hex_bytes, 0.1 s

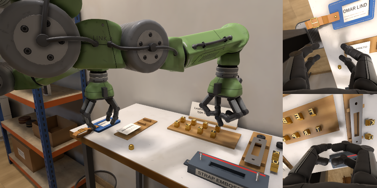R 252 246 540, 0 100 0, 62 0 -78, 0, tips 0 1 147, 18 11 109, -18 11 108, -18 -11 109. L -147 266 600, -2 100 1, 80 2 60, 55, tips 18 36 147, 18 -35 147, -18 -36 147, -18 35 147. Base. Camera 336, 0 27 96, 100 1 0

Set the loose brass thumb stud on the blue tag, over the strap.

800800800800800800FFF80080080080080080080080080080080080077E82880080581361D8F1800800800800800800800800800800800800800800800
